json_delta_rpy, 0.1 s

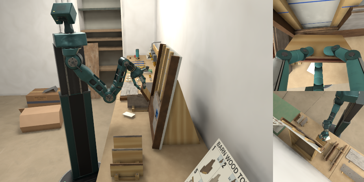R 195 453 1105, 21 34 -92, 51 -84 -19, 24, tips 0 -21 151, 19 11 151, -16 9 158. Base. Camera 1471 -196 1589, -85 40 -34, 43 90 -2

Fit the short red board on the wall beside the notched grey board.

{"arm": {"position": {"x": -0.6, "y": -2.8, "z": -1.6}, "rotation": {"roll": -0.4, "pitch": 0.3, "yaw": 0.5}, "grip": 0.06}}
